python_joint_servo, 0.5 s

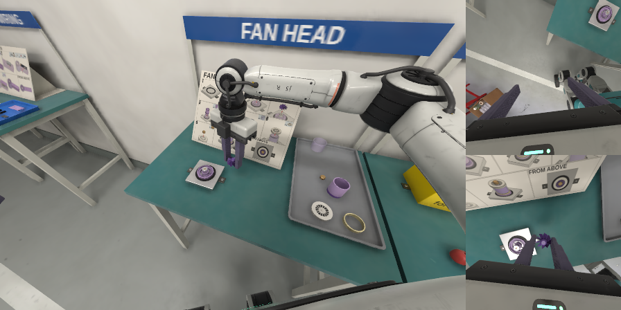R joints 95 21 -91 84 -85 91 -64, 495 -74 895, -1 0 -100, -80 -60 1, 39. L joints 9 123 18 117 131 -97 32, 304 356 1085, 0 0 -100, 0 -100 0, 128. Torso joints 299. Base. Head -10 45. Camera 150 -14 1271, 70 -12 -71, -17 -99 0
right.servo_j([1.655, 0.364, -1.596, 1.469, -1.482, 1.591, -1.116])
right.gripper.move(0.039)
left.servo_j([0.149, 2.139, 0.307, 2.035, 2.285, -1.685, 0.554])
left.gripper.move(0.128)
torso.move(0.299)
base.move(0.000, 0.000, 0.000)
head.move(-0.173, 0.785)

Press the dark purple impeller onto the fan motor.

right.servo_j([1.605, 0.040, -1.610, 1.108, -1.523, 1.553, -1.368])
right.gripper.move(0.028)
left.servo_j([0.148, 2.140, 0.308, 2.035, 2.287, -1.684, 0.555])
